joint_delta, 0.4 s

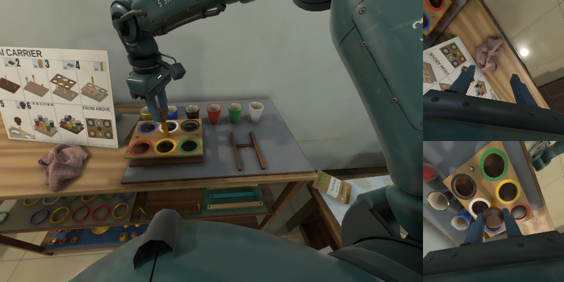R joints 129 -6 -134 69 -34 70 168, 498 29 948, 1 0 -100, -87 49 -1, 36. L joints 103 66 -72 96 -82 111 -119, 443 367 1037, 12 -6 -99, -48 87 -11, 70. Torso joints 282. Base. Head -14 46. Camera 107 -20 1211, 68 -17 -72, -25 -97 0

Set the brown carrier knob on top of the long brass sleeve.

R472526551502435518251510 E500500
